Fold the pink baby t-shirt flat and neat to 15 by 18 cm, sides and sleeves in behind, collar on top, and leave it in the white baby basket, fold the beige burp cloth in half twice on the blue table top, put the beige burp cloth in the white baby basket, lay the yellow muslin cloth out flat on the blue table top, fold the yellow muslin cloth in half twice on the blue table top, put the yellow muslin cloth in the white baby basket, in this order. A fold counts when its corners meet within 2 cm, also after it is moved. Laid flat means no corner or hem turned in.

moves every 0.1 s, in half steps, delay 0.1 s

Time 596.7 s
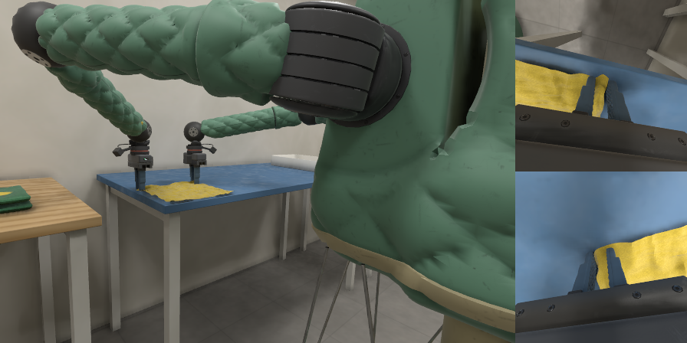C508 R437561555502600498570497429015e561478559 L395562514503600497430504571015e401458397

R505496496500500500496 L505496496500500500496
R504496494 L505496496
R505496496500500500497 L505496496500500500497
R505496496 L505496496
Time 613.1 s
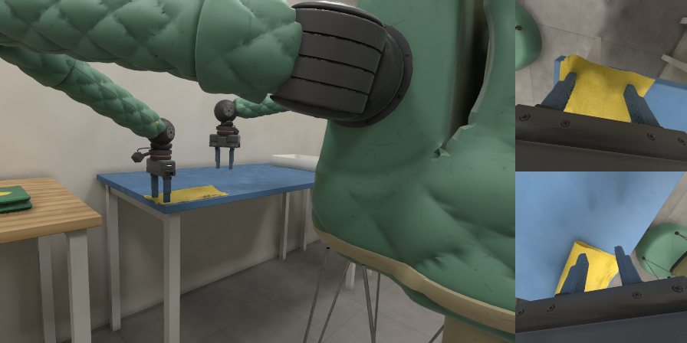C508 R471540529500600500599500485040e589456565 L425561479500600500430500571072e393457366

L490500489
L494498492
L497492495
L498482496500502500500e502496508
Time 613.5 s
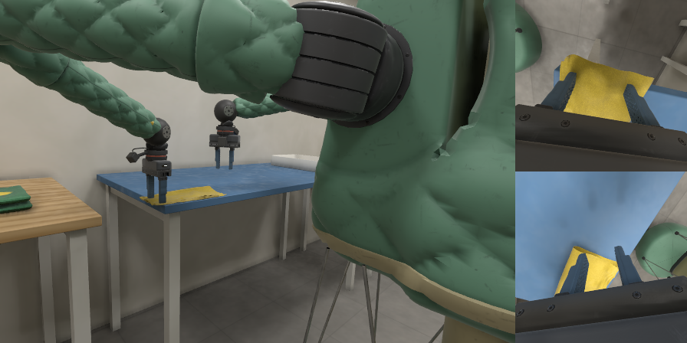C508 R471540529500600500599500485040e589456565 L423561477500600500430500571072e393457364

L498464496500512500500e502484499
L499454494501522502500
R496498497501496497500 L501466493503520501500
R488496494500492496500 L502482490505512497497
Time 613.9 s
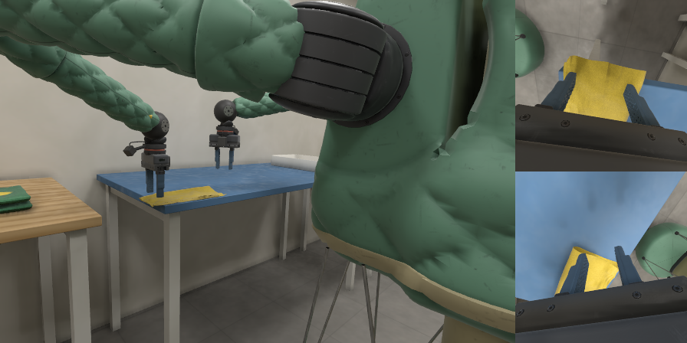C508 R471540529500600500599500485040e588456565 L422554476499600500438499578072e394453361

R478498491497486493500 L499492485510514498500
R470498488496478491500 L497490479514518498495
R465498483497474488500e431506484 L500486476516522497500
R460496481496472487503e419502479 L502482472519528498497
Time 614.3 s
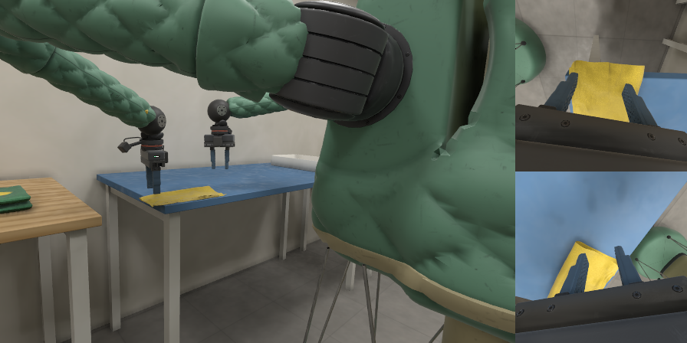C508 R465540527507600498600493499040e578456563 L422552473502600509447494585067e392455350

R457496480495472485500 L502482472521530499500
R459498480493472486500 L501484473521528499497
R461498479494472487500 L501484473521528499500
R462498480494474487500 L502484477522528500500
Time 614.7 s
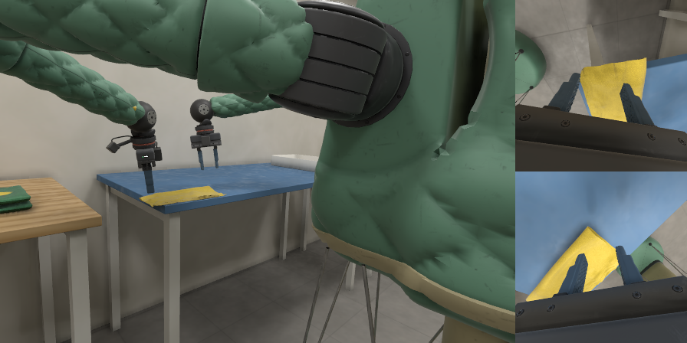C508 R456540523519598496596483520043e563457558 L422549467507597523467480592061e392460334

R463498478494478487500 L501484479523528502500
R464498475495480489500e426512466 L503486479521528503496e504520447
R467496473498482490503 L502488481521526503500e506516453
R467496472499484489500 L503488483524526504500
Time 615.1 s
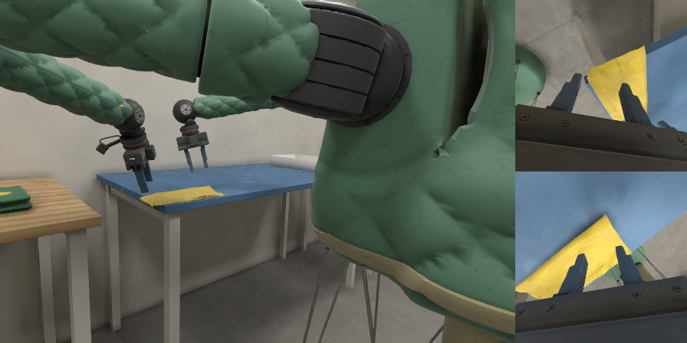C508 R447540518529596496589475537043e549458552 L421547462512592538488464592057e394464320

R465500464499486489500 L501492488522526505500
R459502455501486488500 L501494493522526505497
R454506449502486486500e407516440 L504496498522524505500
R450512442504486485500e398518429 L505500502523524507500
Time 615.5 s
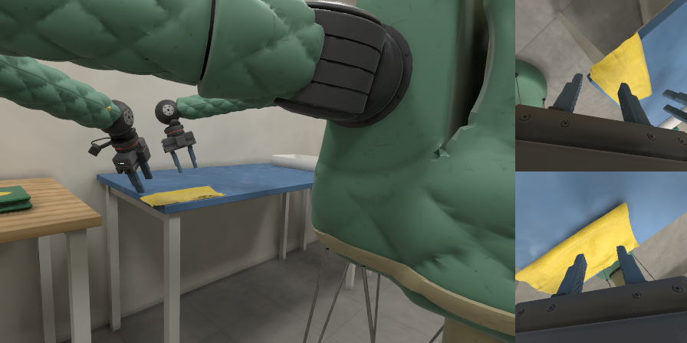C508 R436541508539592501581465548046e534460542 L421545460518584552509446584054e396469310

R448514438506488484500e399522422 L506504504524524509500
R449514440506488484503e401528417 L506506504524524509500
R448514438506488484500e402538411 L507508506524524509500
R448514438506490484500e404528402 L507510506527524509497
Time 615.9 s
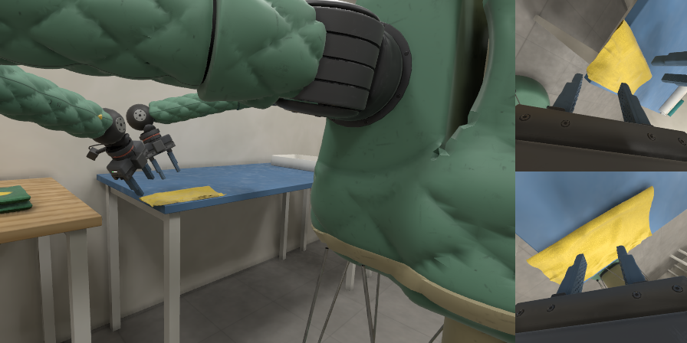C508 R426545496549587507572455553046e514464526 L422547461523576561525435571054e397474305

R453516443504490485500e412524400 L507510506525520510500
R456514445505490487500e420534403 L509510505522518509500
R465512455506494488500e434538412 L509508505520516508497
R470510461504494489500 L507506506517514507500
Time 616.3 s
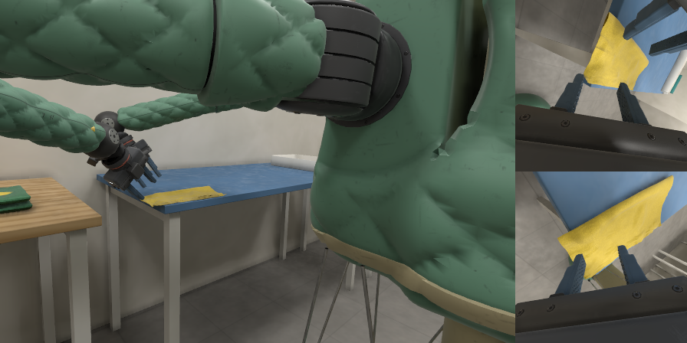C508 R415549483558580514562445556049e499467508 L423550462528566570540426554050e398479303

R478506473 L506504504512510506500
R490504483501498497500 L506502504506504504500
R499500494 L506498504503502501500
hold
